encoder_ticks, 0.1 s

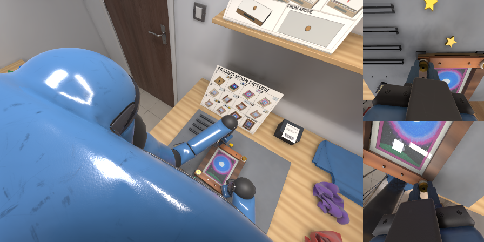R joints -35 -19 122 0 -102 -11, 273 -84 72, 1 0 -100, 71 -71 1, 23. L joints -16 8 94 0 -102 11, 472 105 70, 0 0 -100, -9 -100 0, 24. Torso joints 732. Base. Camera 80 46 862, 38 35 -86, 68 -74 0
1655,1827,3437,2045,884,1928,23,1869,2142,3116,2049,888,2167,24,732,0,0,2048

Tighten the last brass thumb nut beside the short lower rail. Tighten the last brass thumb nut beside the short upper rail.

1660,1826,3437,2050,883,2231,18,1869,2142,3115,2049,887,1860,17,732,0,0,2048
